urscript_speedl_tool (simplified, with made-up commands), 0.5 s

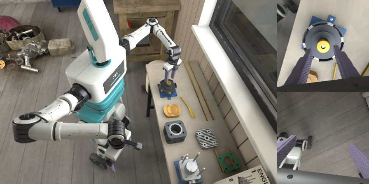R -72 883 313, 0 100 0, -47 0 -88, 128. L 240 1045 950, 0 100 0, 79 0 61, 52. Base. Camera 1188, 1 79 62, 100 -1 0

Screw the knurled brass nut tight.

right: speedl(in_tool([0.000, 0.000, 0.000, 0.00, 0.00, 0.00]), a=5)
right: rq_move(0)
left: speedl(in_tool([-0.001, 0.001, -0.074, 0.00, 0.00, 0.00]), a=5)
left: rq_move(152)
set_base([0.000, 0.000, 0.000])
